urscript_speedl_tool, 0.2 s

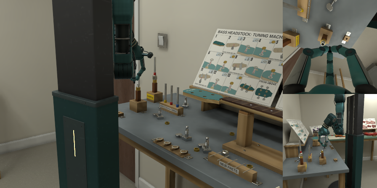R -34 350 1586, -1 100 0, -90 -1 -43, 8, tips 0 -13 152, 10 6 152, -11 6 152. Base. Camera 1362, 0 26 96, 100 0 0

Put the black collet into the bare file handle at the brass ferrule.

speedl(in_tool([-0.034, -0.085, -0.034, 0.02, 0.02, -0.04]), a=5)
rq_move(255)
set_thumb([0.000, 0.000, 0.000])
set_index([0.000, 0.000, 0.000])
set_middle([0.000, 0.000, 0.000])
set_base([0.000, 0.000, 0.00])
